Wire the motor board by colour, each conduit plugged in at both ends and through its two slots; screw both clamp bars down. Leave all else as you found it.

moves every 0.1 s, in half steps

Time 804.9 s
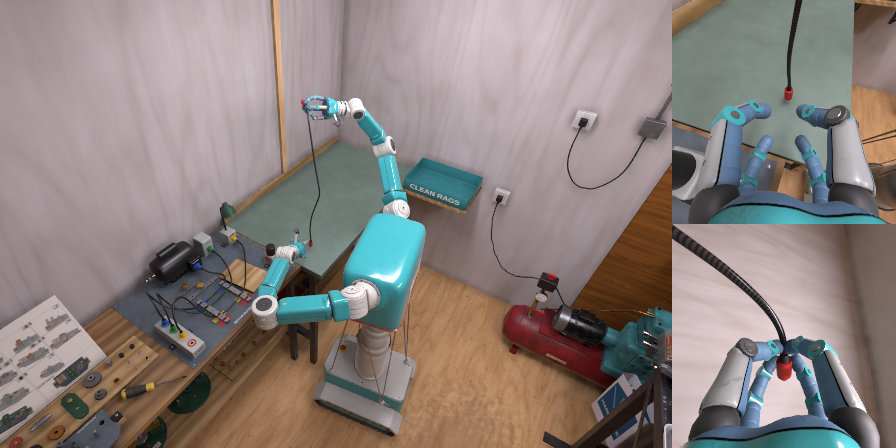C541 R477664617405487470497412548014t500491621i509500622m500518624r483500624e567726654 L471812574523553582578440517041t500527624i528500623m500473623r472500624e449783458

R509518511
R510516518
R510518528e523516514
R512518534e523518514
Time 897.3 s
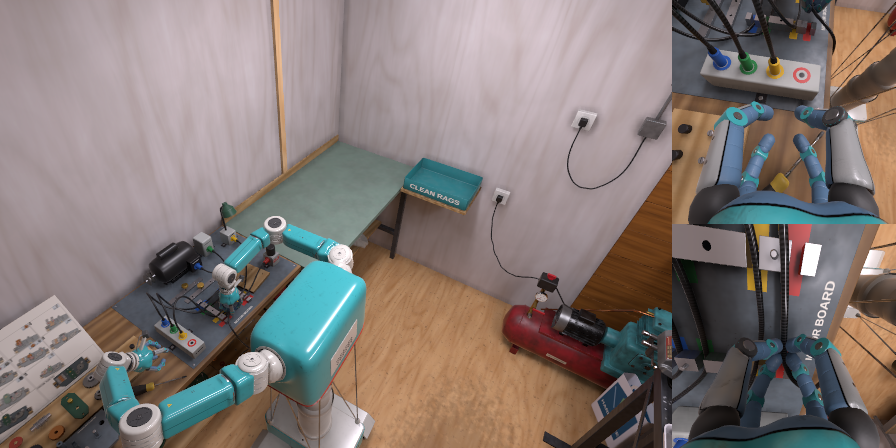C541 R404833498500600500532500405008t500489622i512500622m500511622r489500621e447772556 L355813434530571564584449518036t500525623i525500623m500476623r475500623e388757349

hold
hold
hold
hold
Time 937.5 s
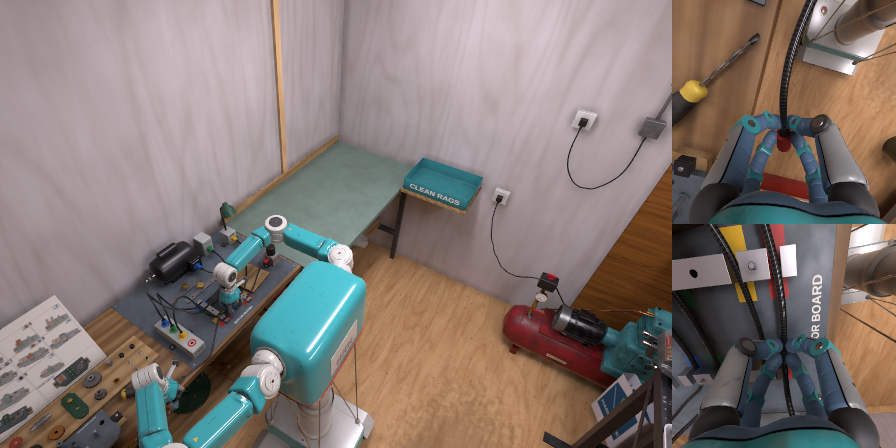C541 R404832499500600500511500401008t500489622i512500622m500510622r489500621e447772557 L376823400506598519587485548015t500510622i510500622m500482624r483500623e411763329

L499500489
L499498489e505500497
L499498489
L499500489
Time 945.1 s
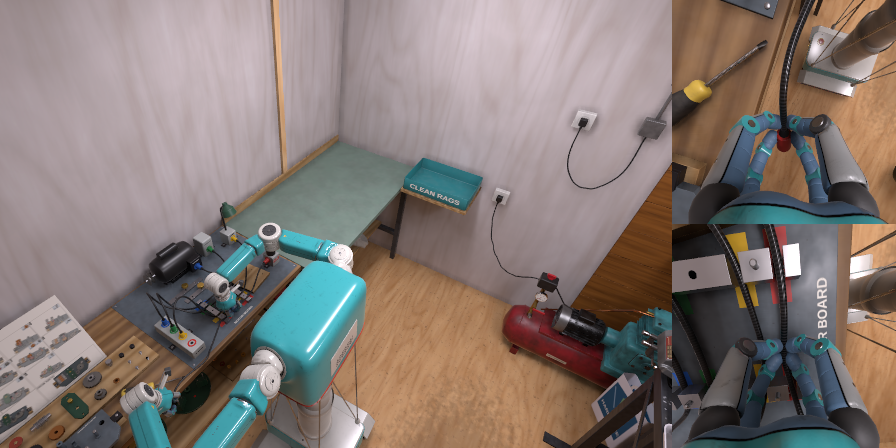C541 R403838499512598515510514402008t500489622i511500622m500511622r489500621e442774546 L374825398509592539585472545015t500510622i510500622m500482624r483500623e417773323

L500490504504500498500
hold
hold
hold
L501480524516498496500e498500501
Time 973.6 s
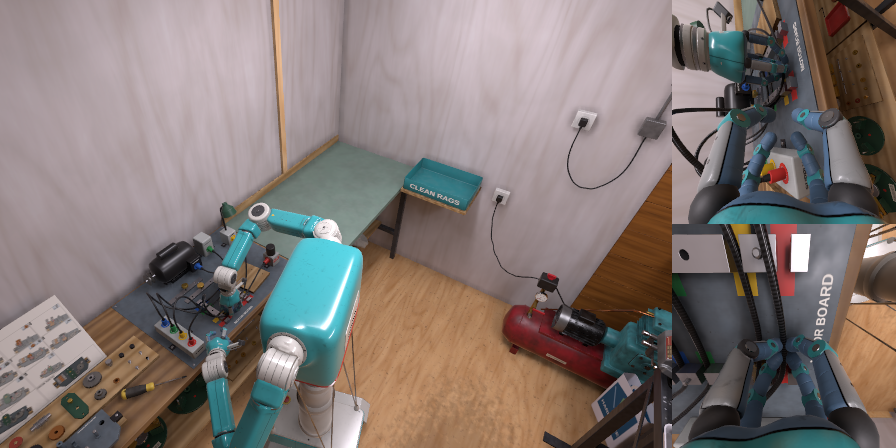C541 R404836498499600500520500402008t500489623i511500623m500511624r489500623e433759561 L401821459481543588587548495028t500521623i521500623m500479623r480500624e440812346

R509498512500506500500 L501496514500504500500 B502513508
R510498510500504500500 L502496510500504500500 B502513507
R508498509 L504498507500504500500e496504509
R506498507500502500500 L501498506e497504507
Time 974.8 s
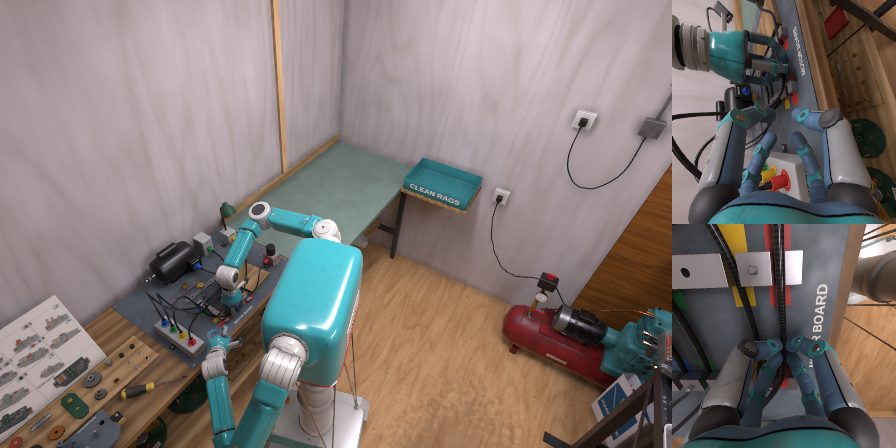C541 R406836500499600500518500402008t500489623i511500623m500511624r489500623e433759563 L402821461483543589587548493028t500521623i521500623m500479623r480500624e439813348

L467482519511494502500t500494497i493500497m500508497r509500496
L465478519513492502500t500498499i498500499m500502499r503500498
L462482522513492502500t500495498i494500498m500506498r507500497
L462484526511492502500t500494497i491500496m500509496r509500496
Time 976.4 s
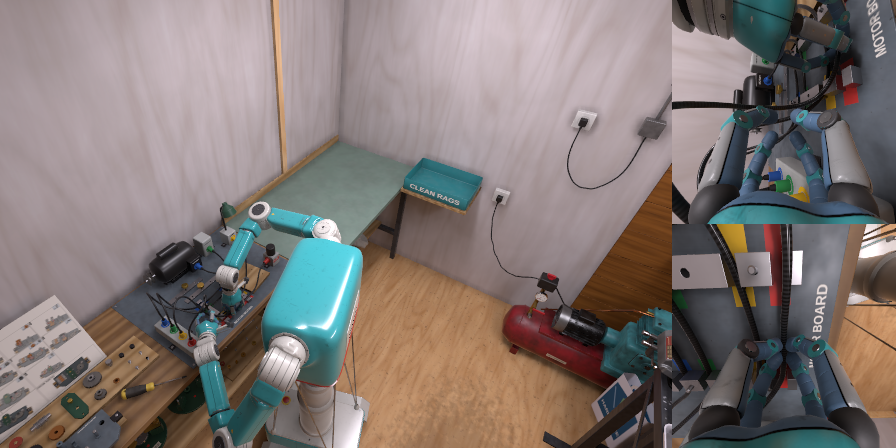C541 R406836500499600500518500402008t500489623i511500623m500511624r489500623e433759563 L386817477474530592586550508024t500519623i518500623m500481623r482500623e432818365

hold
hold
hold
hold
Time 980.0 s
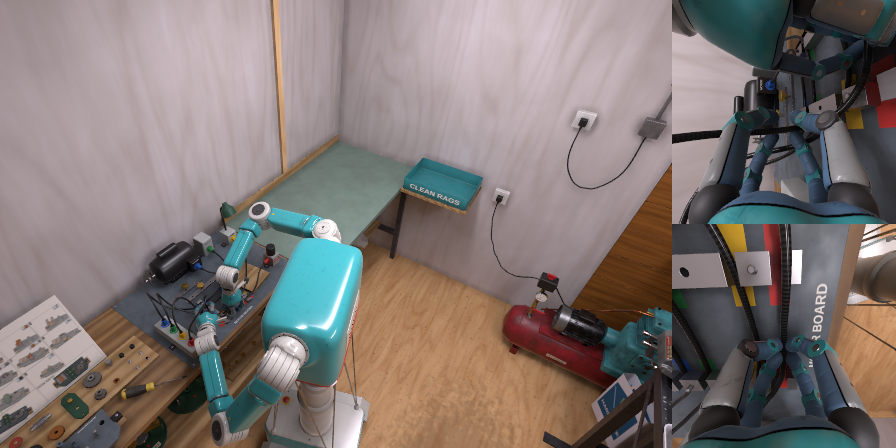C541 R406836499499600500518500402008t500489623i511500623m500511624r489500623e433759562 L382820489474526593583555508022t500518624i517500623m500483623r482500623e428818376

L503496495
hold
hold
Lt500495500i496500500m500504500r504500500
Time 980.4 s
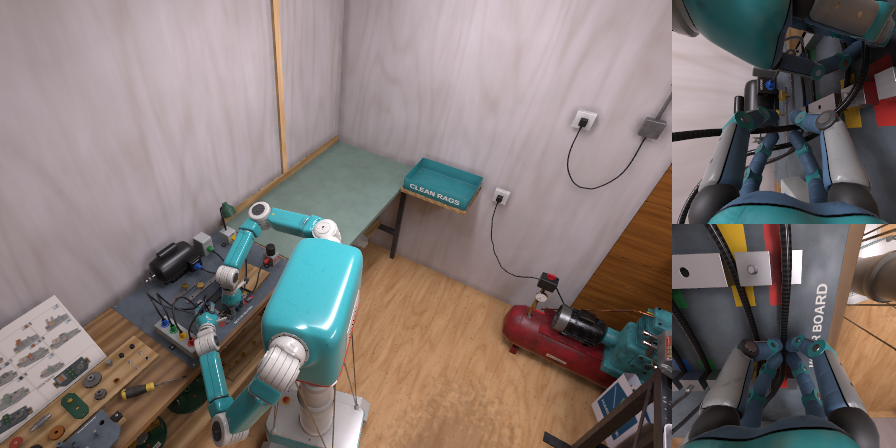C541 R406836499499600500518500402008t500489623i511500623m500511624r489500623e433759562 L382820489474526593583555508022t500518624i517500623m500483623r482500623e428818375

L502496500t500494500i495500500m500505500r505500500
Lt500494500i495500500m500505500r505500500
Lt500498499i498500499m500502499r502500499
Lt500494497i492500496m500508496r508500496
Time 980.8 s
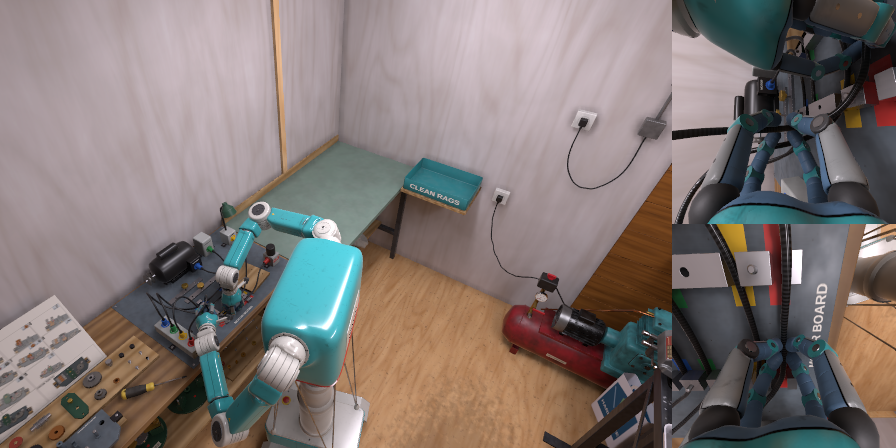C541 R406836499499600500518500402008t500489623i511500623m500511624r489500623e433759562 L382820489474526593583555508014t500513624i513500623m500486623r486500623e428818375

Lt500489495i486500493m500514493r514500493
Lt500488494i484500492m500516492r517500492
hold
Lr515500492
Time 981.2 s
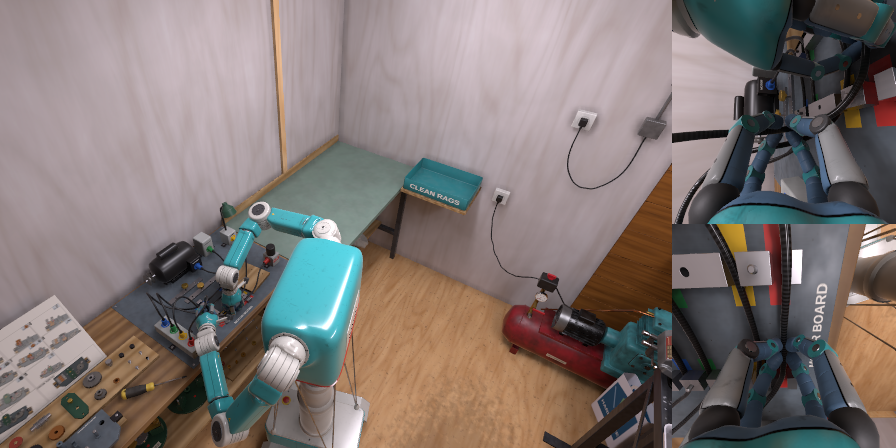C541 R406836499499600500518500402008t500489623i511500623m500511624r489500623e433759562 L382820489474526593583555508009t500511623i510500622m500488622r488500623e428818375

hold
hold
hold
R500498502 L508496490500498502500
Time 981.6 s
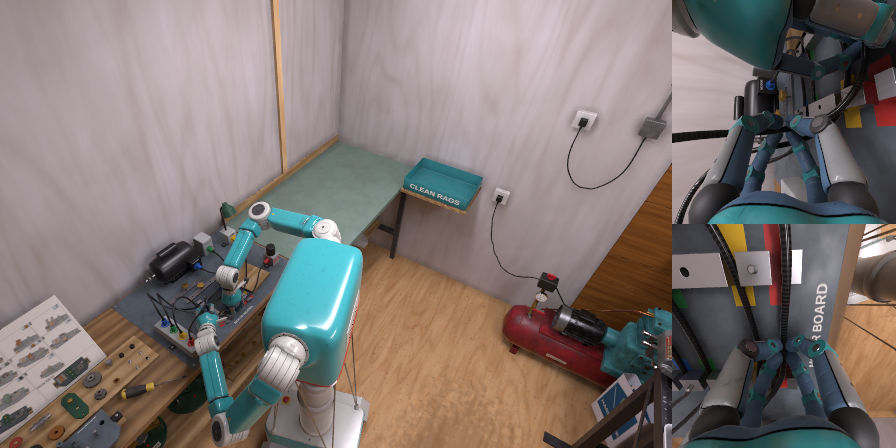C541 R406836499499600500518500402008t500489623i511500623m500511624r489500623e433759562 L383820489473526593583555508009t500511623i510500622m500488622r488500623e428818375

R500498502500498500500 L517496482501494504500
R500498500 L520498479499492504500
R500498500500498500500 L521498481499492504500
R498498500 L521498483498492502500
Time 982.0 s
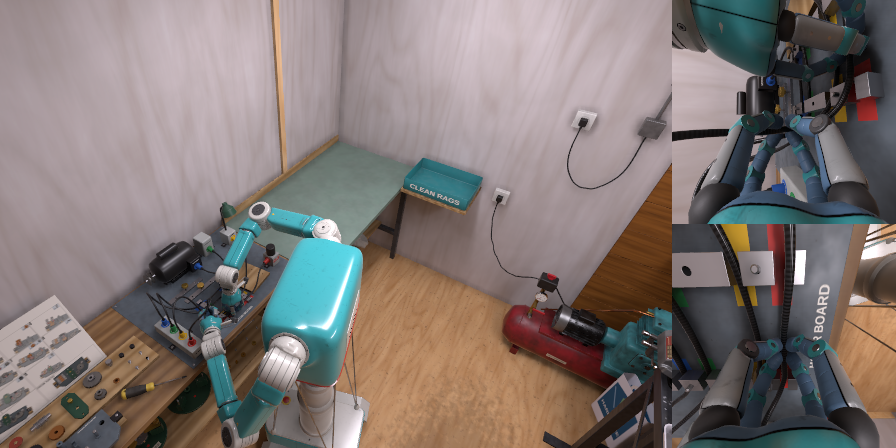C541 R405836500499600500519500402008t500489623i511500623m500511624r489500623e433759562 L386820485467526591581558513009t500511623i510500622m500489622r488500623e436822373

R498498500500498500500 L521500483498492502500
L521502483499492504500
R500496500500498498500 L521502483499492504500
L520502486498492502500
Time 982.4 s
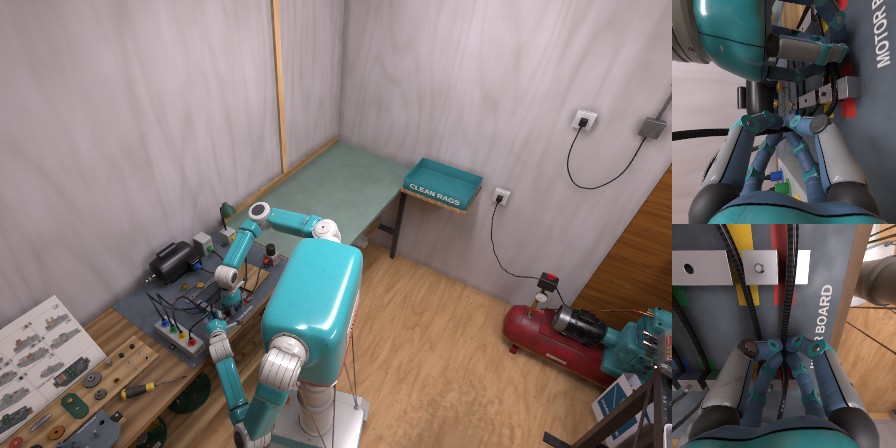C541 R405836500501600500521500402008t500489623i511500623m500511624r489500623e433759562 L390821481461526589578560517009t500511623i510500622m500489622r488500623e445826373

L518502488498494502500
L513502493498496502500
L509500496
hold
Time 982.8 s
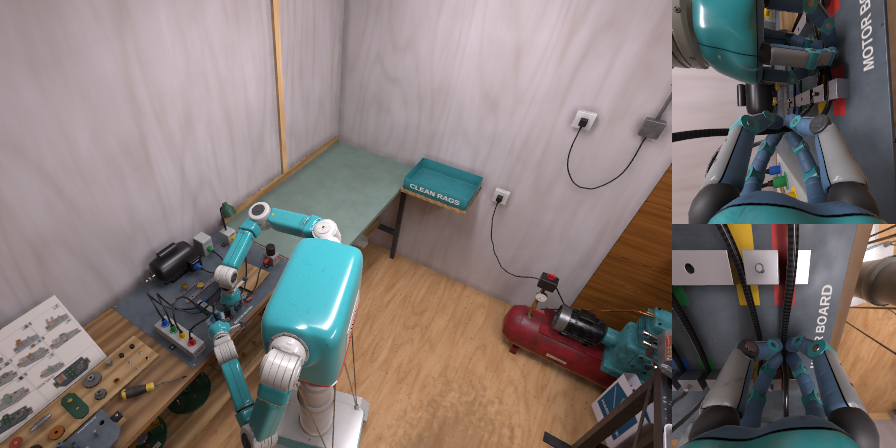C541 R405836500501600500521500402008t500489623i511500623m500511624r489500623e433759562 L392821479459526587577561518009t500511623i510500622m500489622r488500623e450827373

hold
hold
R500498498500498502500 L500500500
R498498498500496502500 L500502500
R498498498 L500504500
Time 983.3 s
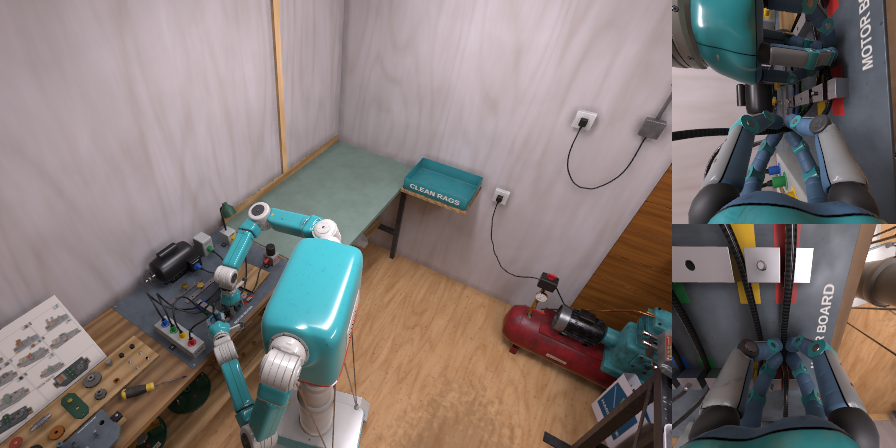C541 R404836500500600501522501402008t500489623i511500623m500511624r489500623e433759562 L392822479459526587577561518009t500511623i510500622m500489622r488500623e450827373

R500498498498498500500 L500506500498500498500
R502500498 L500506500
R502500500 L500506500496502499500
R502500500 L500508498495502497500
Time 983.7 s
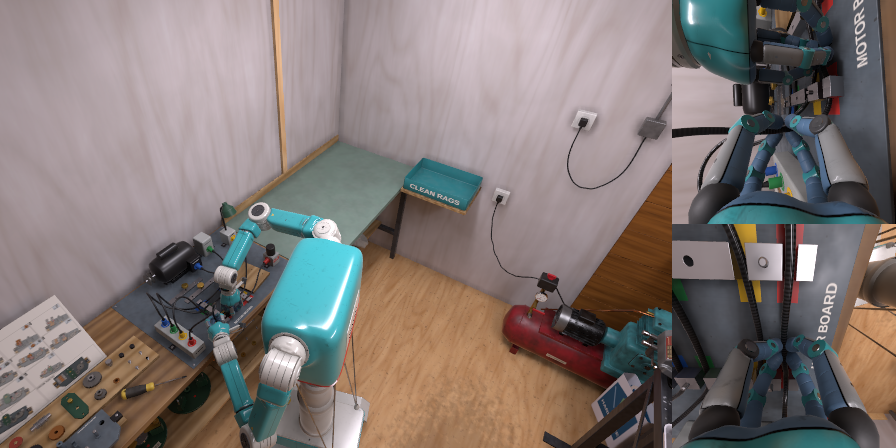C541 R404837499500600500523500403008t500489623i511500623m500511624r489500623e433759562 L392824479459528587578561517009t500511623i510500622m500489622r488500623e449827372

R500500500 L498508498495502497500e494498501
R500500500 L498508500493504497500e492498502
R502500500 L500506500493502497500e490498500
L500504500
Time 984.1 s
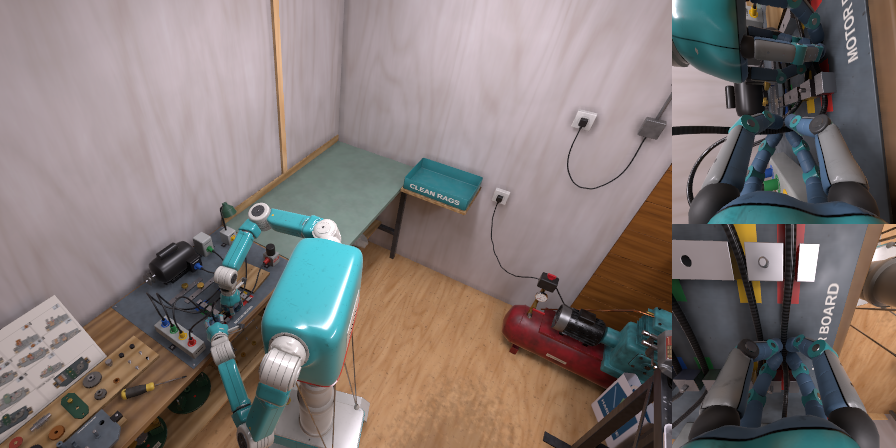C541 R404837500500600500523500403008t500489623i511500623m500511624r489500623e433760562 L391826479461532586579560513009t500511623i510500622m500489622r488500623e447826372

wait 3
Rt500510494i486500492m500485491r513500492
Rt500503497i494500496m500493495r505500496
Rt500495499i504500499m500503498r496500499
Rt500493500i507500500m500507499r492500500
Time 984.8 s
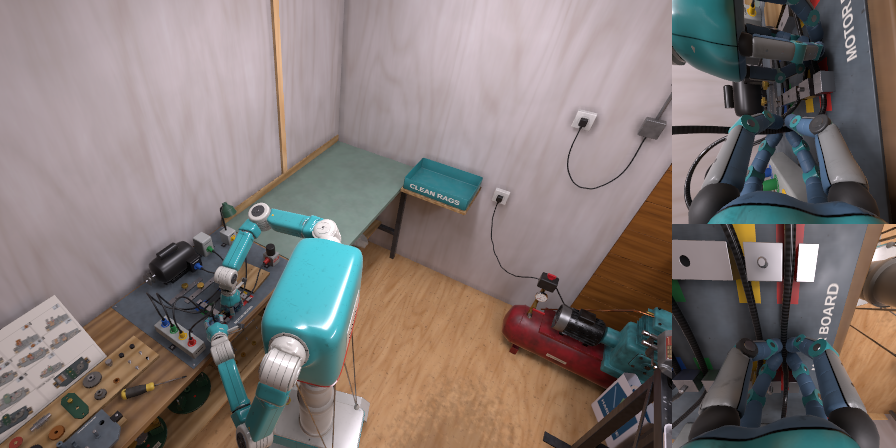C541 R404838499500600500523500403009t500489622i511500622m500512623r489500622e433760562 L391826479461533586579560513009t500511623i510500622m500489622r488500623e447826372

Rt500492501i508500501m500508500r491500501
Rt500492502i509500502m500508501r491500502
Rt500496501i504500501m500504501r496500501
Rt500499500i501500500m500501500r499500500
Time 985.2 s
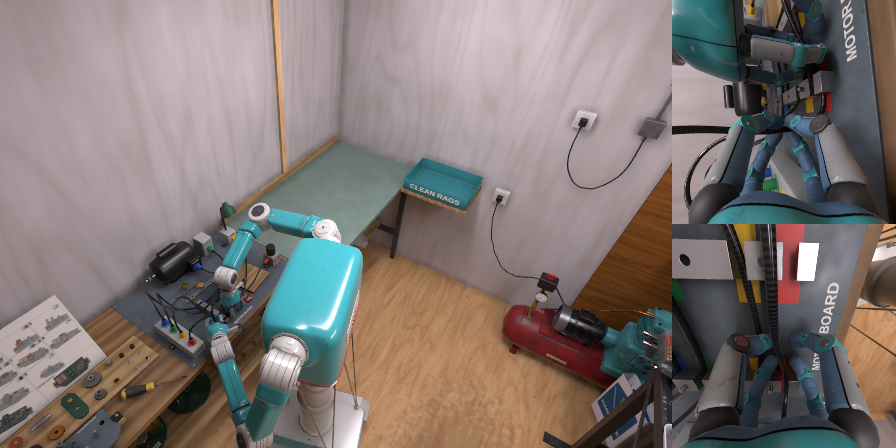C541 R404837499500600500523500403025t500480624i519500623m500519623r481500623e433760562 L391826479461533586579560513009t500511623i510500622m500489622r488500623e447826372

R502496500t500501500i499500500m500499500r501500500
R502494500t500502500
R500488500
R500482500
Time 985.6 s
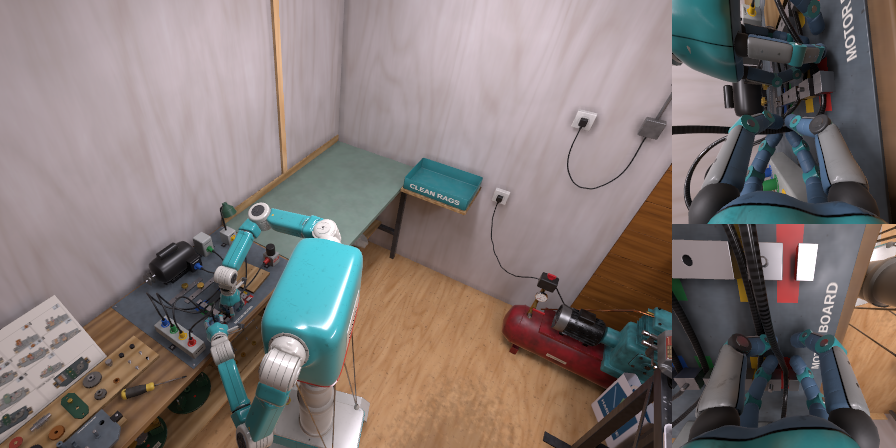C541 R404837499500600500523500403024t500481624i519500623m500519623r481500623e433759562 L391826479461533586579560513009t500511623i510500622m500489622r488500623e447826372

R500474502500502500500
R499464506
R493454514
R486446521502502500500t500500499
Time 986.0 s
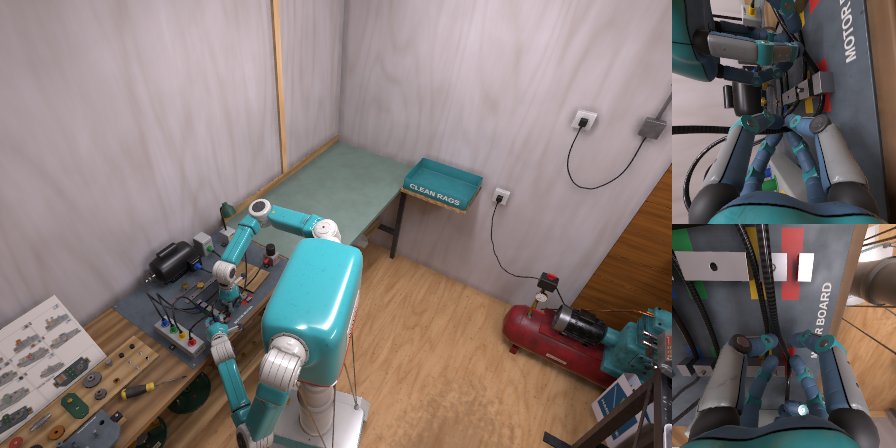C541 R404831500500600500522500402023t500482624i519500623m500518623r481500623e433755564 L391826479461533586579560513009t500511623i510500622m500489622r488500623e447826372

R471450528t500492499i508500499m500508500r492500500
R453458540500502500500t500486500i513500500m500513500r487500500
R438466547 L502498500
R431472553
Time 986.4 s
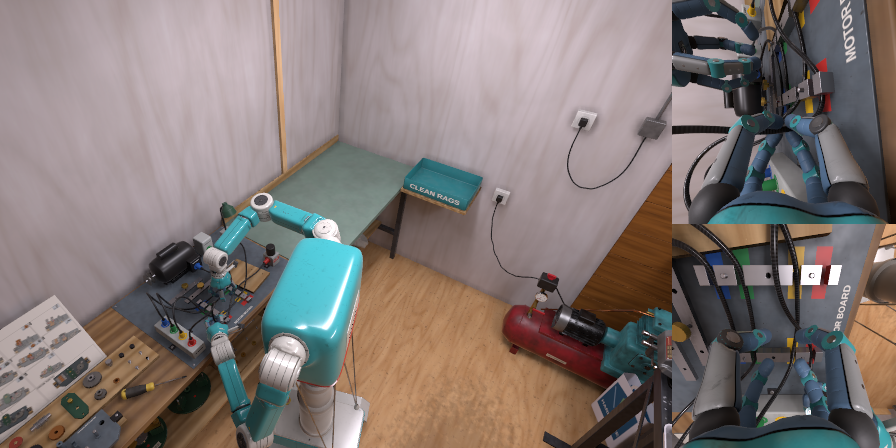C541 R395821508500600500521500402039t500473623i526500623m500526623r474500623e435750567 L391826479461533586579560513009t500511623i510500622m500489622r488500623e447826372

R429476551e500488498
R431480549e496490493
R434488546e493498487
R438496544
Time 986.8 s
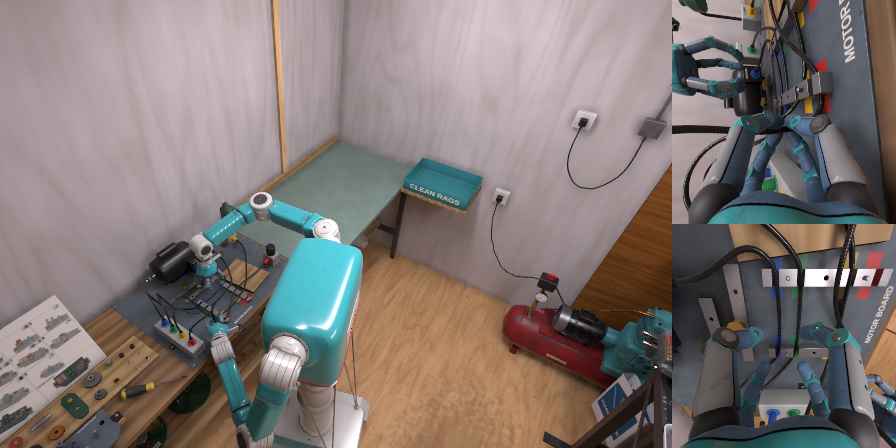C541 R380817519500600500521500402049t500468623i531500623m500531623r469500623e433749565 L391826479461533586579560513009t500511623i510500622m500489622r488500623e447826372

R441500541
R446504536
R461504527
R480502514
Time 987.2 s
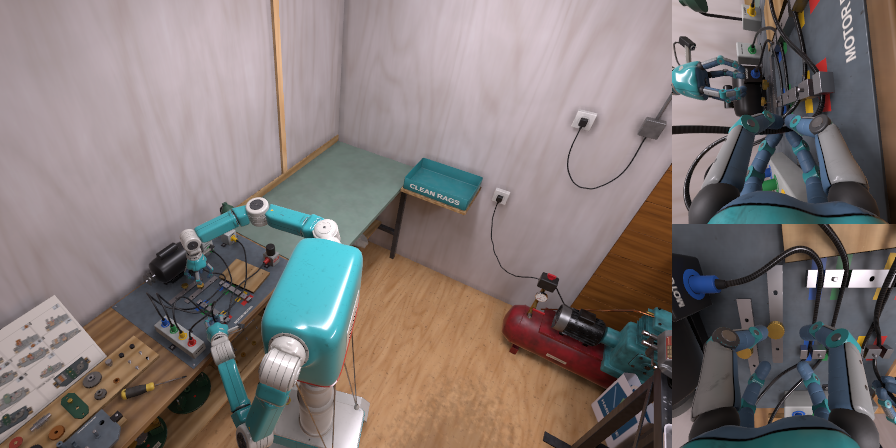C541 R366818528501600500521500402050t500468623i531500623m500531623r469500623e430751559 L391826479461533586579560513009t500511623i510500622m500489622r488500623e447826372

R495498503500500502500
hold
hold
R502498500
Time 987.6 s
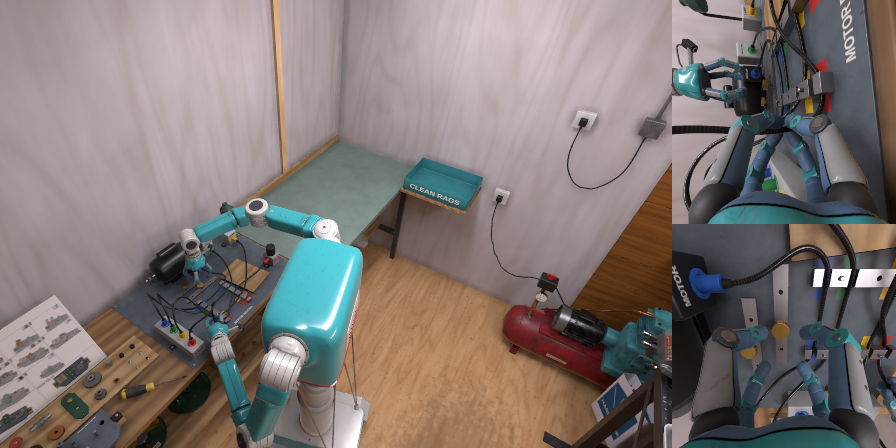C541 R365818529500600500521500402050t500468623i531500623m500531623r469500623e430752558 L391826479461533586579560513009t500511623i510500622m500489622r488500623e447826372

hold
R500510502
R498530500
R496546501
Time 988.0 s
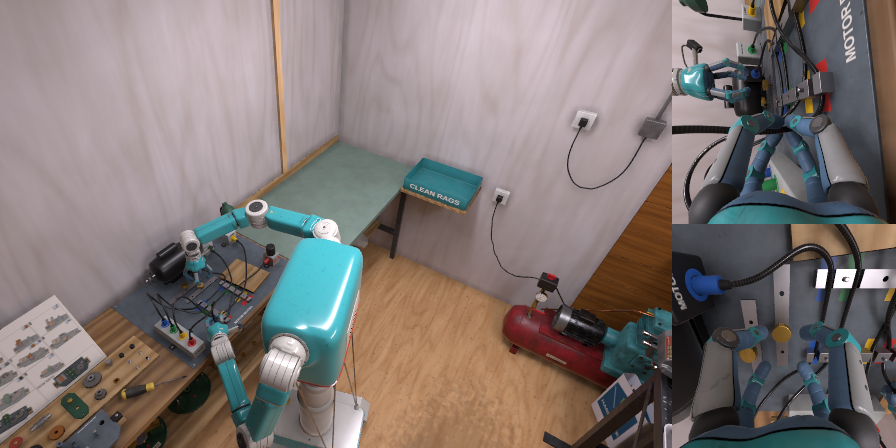C541 R365820529500600500521500402050t500468623i531500623m500531623r469500623e430754558 L391826479461533586579560513009t500511623i510500622m500489622r488500623e447826372

R496548501
R496536501
R500518500
hold
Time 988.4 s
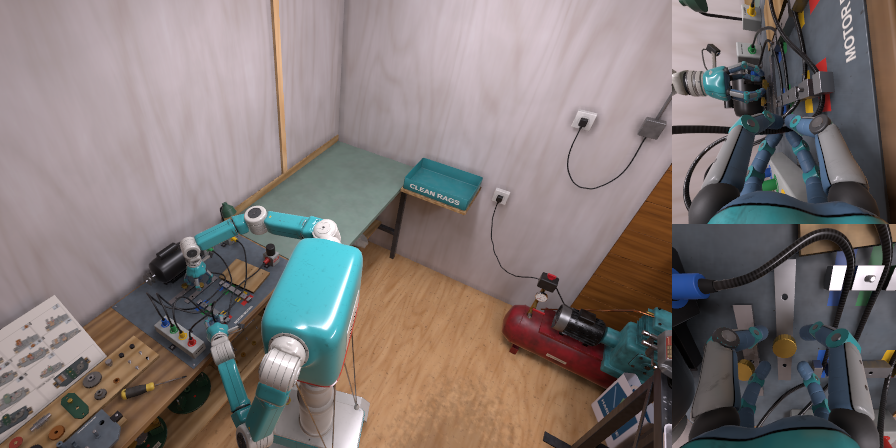C541 R364830529500600500521500402050t500468623i531500623m500531623r469500623e429759555 L391826479461533586579560513009t500511623i510500622m500489622r488500623e447826372

R502498500
hold
hold
R502508500t500502500i498500500m500499500r501500500
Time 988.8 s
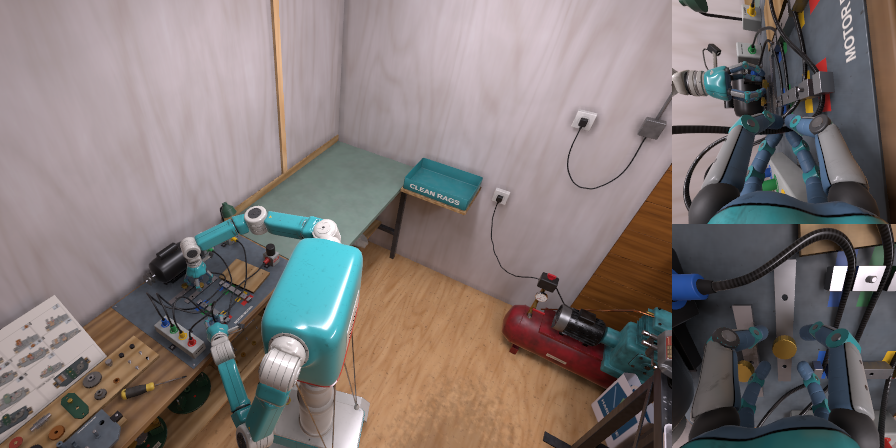C541 R364830529500600500521500402050t500468623i531500623m500531623r469500623e429759555 L391826479461533586579560513009t500511623i510500622m500489622r488500623e447826372

R502520500t500505499i493500498m500494499r506500499
R502524500t500501500i499500500m500499500r501500500
R500520502
R500512502t500499500
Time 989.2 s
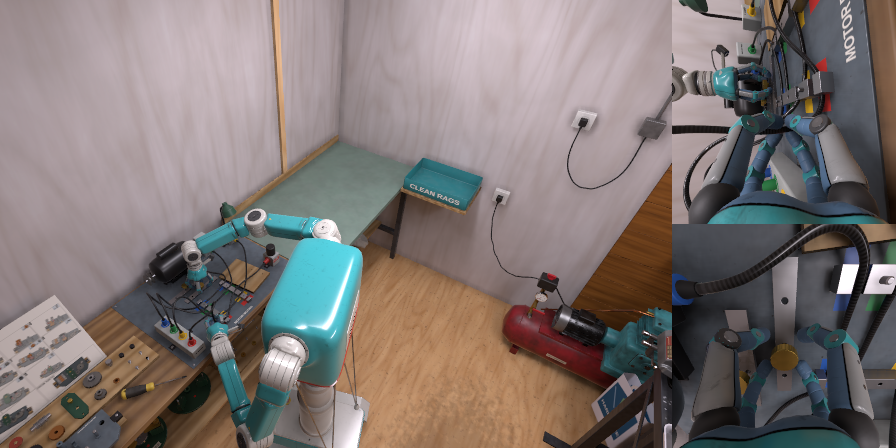C541 R364835529500600500521500402045t500470623i529500623m500529623r471500623e429762554 L391826479461533586579560513009t500511623i510500622m500489622r488500623e447826372

R502504500
hold
hold
hold
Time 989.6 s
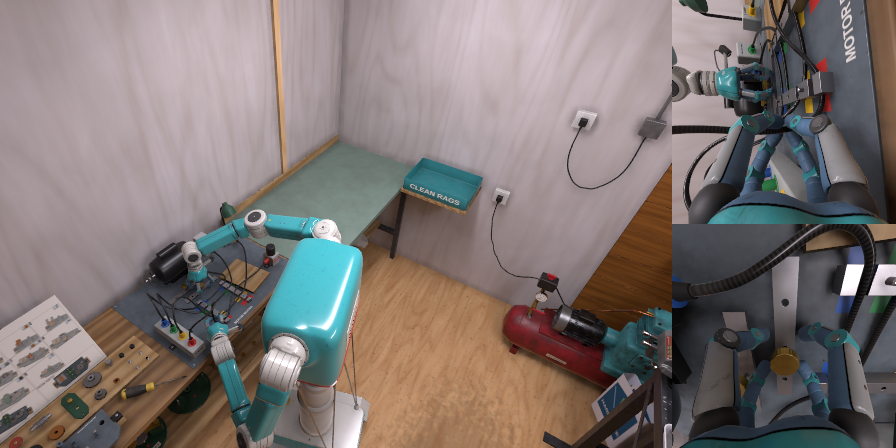C541 R364836529500600500521500402046t500470623i530500623m500530623r470500623e429763554 L391826479461533586579560513009t500511623i510500622m500489622r488500623e447826372

R502498500
R502502500
R502506500
R500508500
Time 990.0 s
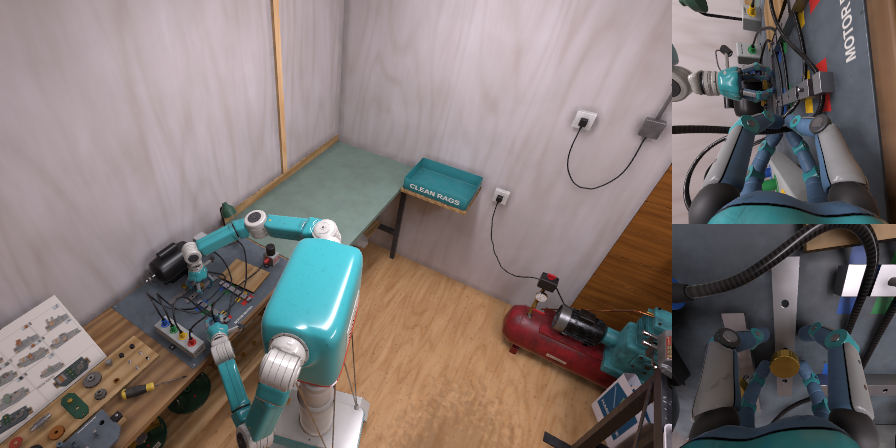C541 R364837529500600500521500402046t500470623i530500623m500530623r470500623e429763554 L391826479461533586579560513009t500511623i510500622m500489622r488500623e447826372

R500506500
R502506500e497498495
R502506500
R502510500
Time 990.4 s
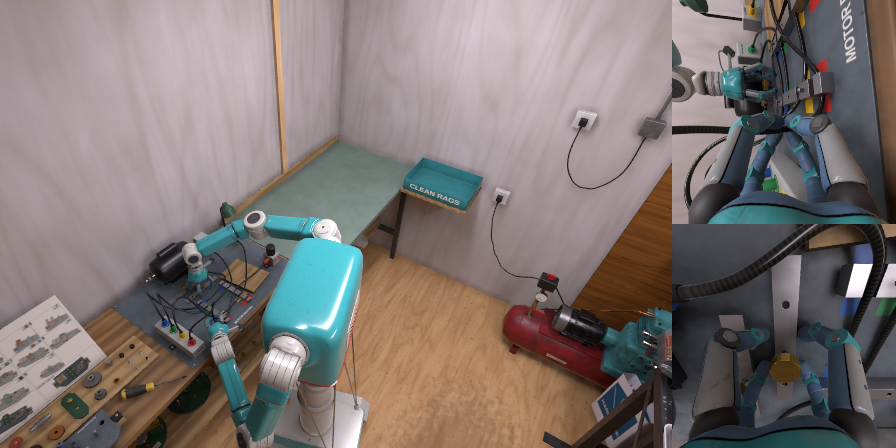C541 R364838529500600500521500402046t500470623i530500623m500530623r470500623e429763552 L391826479461533586579560513009t500511623i510500622m500489622r488500623e447826372

R500498500 L500498500
R502498500
hold
hold
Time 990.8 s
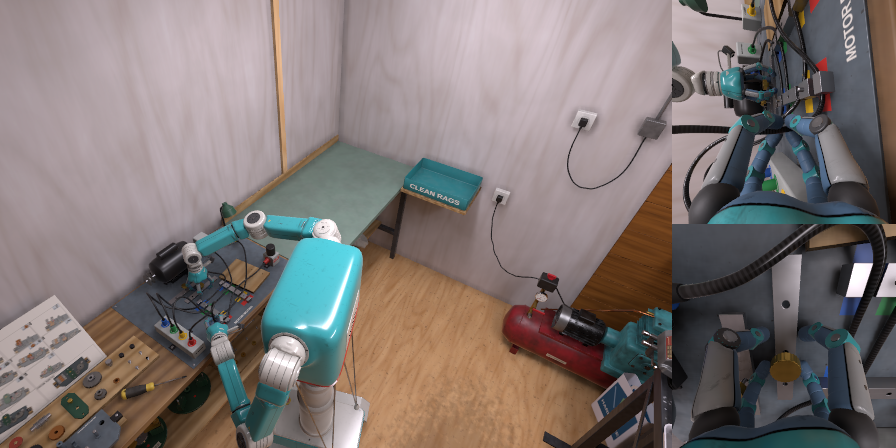C541 R364838529500600500521500402046t500470623i530500623m500530623r470500623e429763553 L391826479461533586579560513009t500511623i510500622m500489622r488500623e447826372

hold
hold
Rt500504500i496500500m500496500r504500500
Rt500505500i495500500m500491500r505500500
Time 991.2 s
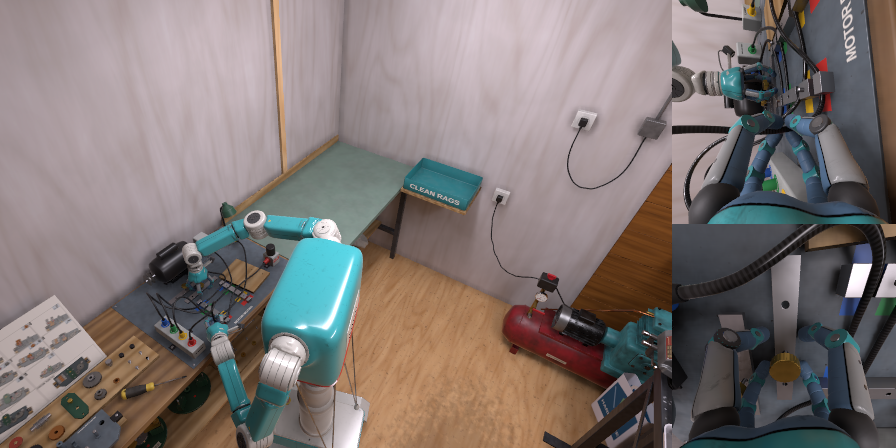C541 R364838529500600500521500402046t500470623i530500623m500530623r470500623e429763553 L391826479461533586579560513009t500511623i510500622m500489622r488500623e447826372

Rm500496500
Rt500505500i495500500m500495500r505500500
Rt500505500i495500500m500496500r505500500
Rr505500500
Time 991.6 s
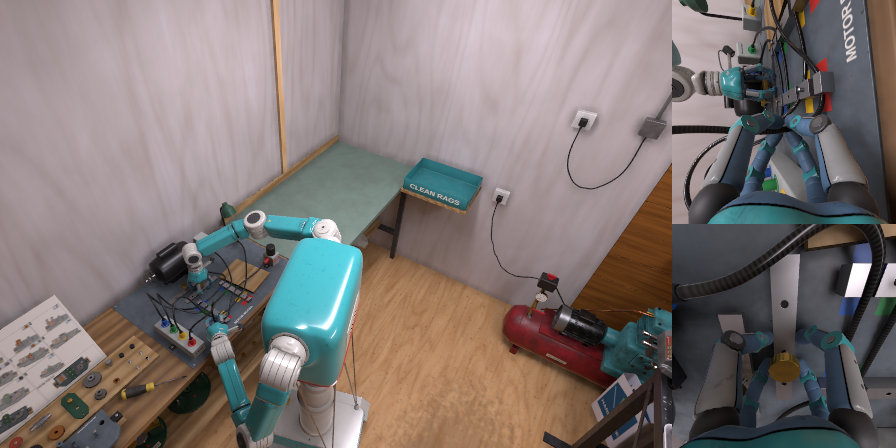C541 R364838529500600500521500402035t500476623i525500623m500525623r475500623e429763553 L391826479461533586579560513009t500511623i510500622m500489622r488500623e447826372

Rt500503499i495500498m500495498r505500498
Rt500509496i486500494m500485494r514500494
Rt500515492i478500488m500477488r521500488
Rt500515492i478500489m500477488r522500489
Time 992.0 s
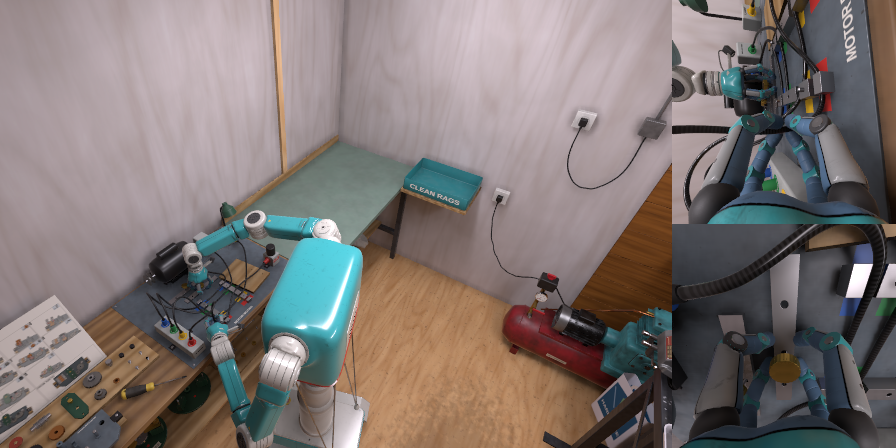C541 R364838529500600500521500402029t500479622i522500622m500522622r479500622e429763553 L391826479461533586579560513009t500511623i510500622m500489622r488500623e447826372

hold
Rm500479489r520500490
hold
hold
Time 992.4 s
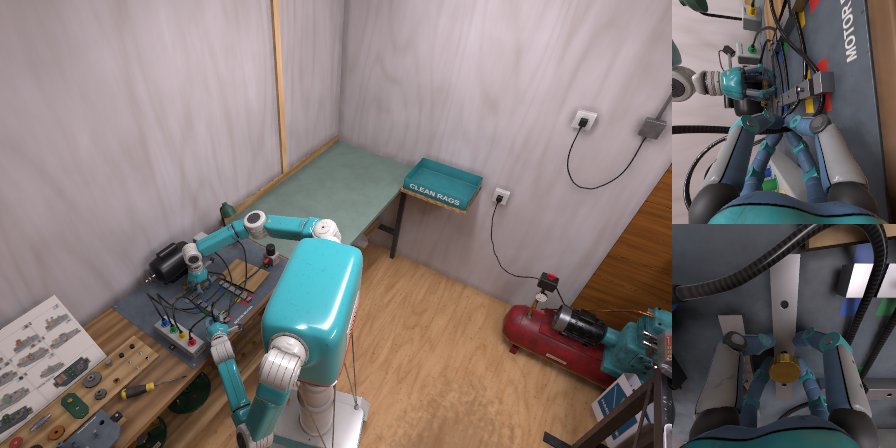C541 R364838529500600500521500402028t500479622i521500622m500521622r479500622e429763553 L391826479461533586579560513009t500511623i510500622m500489622r488500623e447826372

R501488494
R499480486
R500472480
R505468476
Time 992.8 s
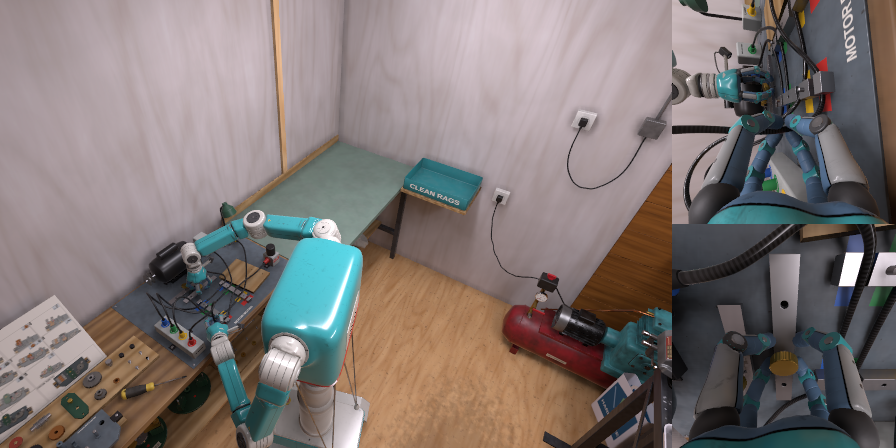C541 R364836528500600500521500402028t500479622i521500622m500521622r479500622e428762552 L391826479461533586579560513009t500511623i510500622m500489622r488500623e447826372

R511456483
R516446490
R530442496
R544448497500498500500
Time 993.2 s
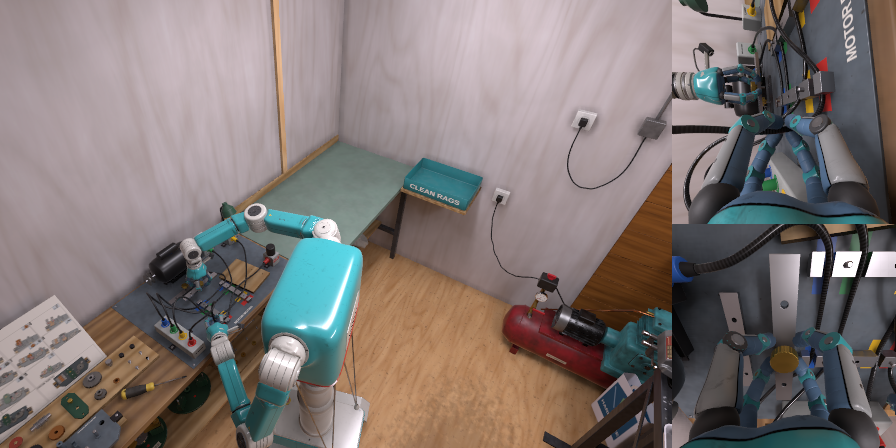C541 R366827524500600500521500402028t500479622i521500622m500521622r479500622e430755557 L391826479461533586579560513009t500511623i510500622m500489622r488500623e447826372

R552464495502482500500
R553482491500464500500e517480535
R546492486500446500500e516486527
R538496484500436500500e510494516
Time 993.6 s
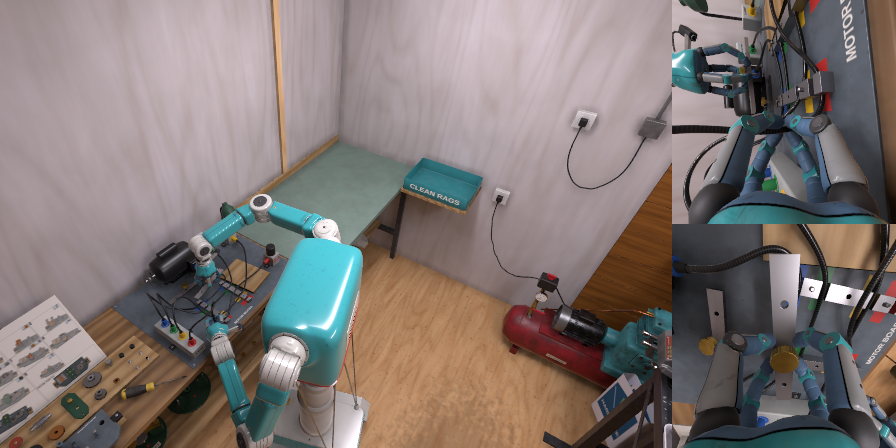C541 R378821522499600500545501411028t500479622i521500622m500521622r479500622e434751566 L391826479461533586579560513009t500511623i510500622m500489622r488500623e447826372

R530500479500430498500e503498505
R527500474500430500500
R527500472500430500500
R527502472500430500500
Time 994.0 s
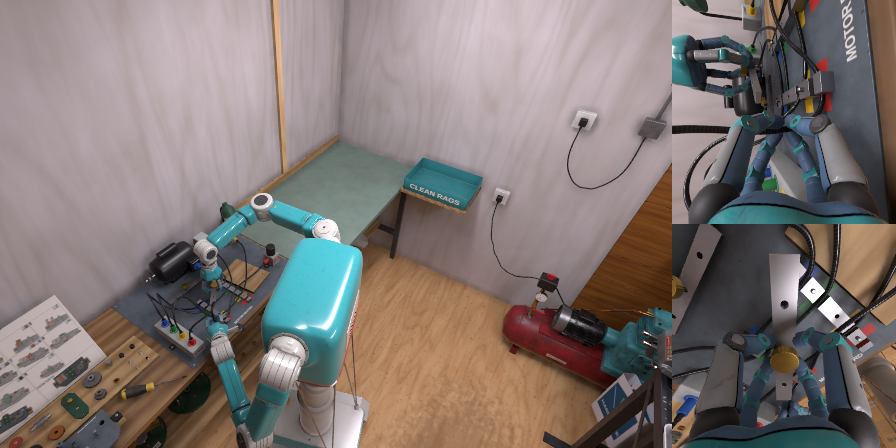C541 R384821517500600500584500446028t500479622i521500622m500521622r479500622e434751566 L391826479461533586579560513009t500511623i510500622m500489622r488500623e447826372

R527502472500430500500
R525502472500430500500
R514502470500430500500e491498486
R501504465500434502500
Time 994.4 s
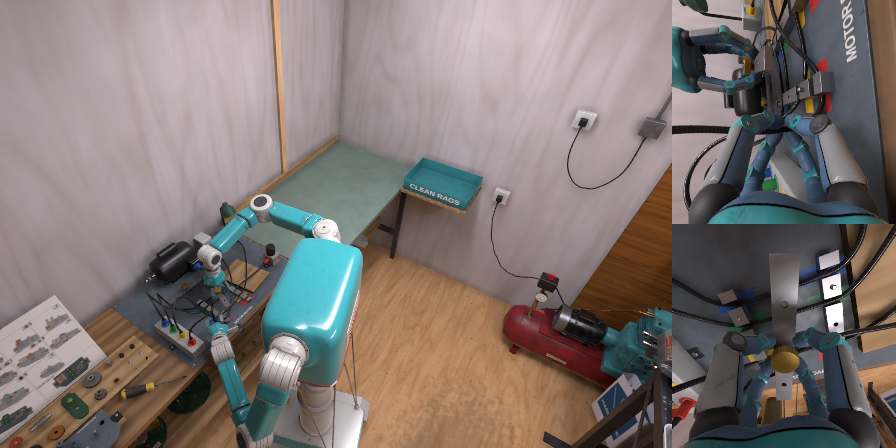C541 R388823511500600500600500497028t500479622i521500622m500521622r479500622e434751565 L391826479461533586579560513009t500511623i510500622m500489622r488500623e447826372

R486506452500454502500
R478510443500476500500
R480514455500490500500
R489518476
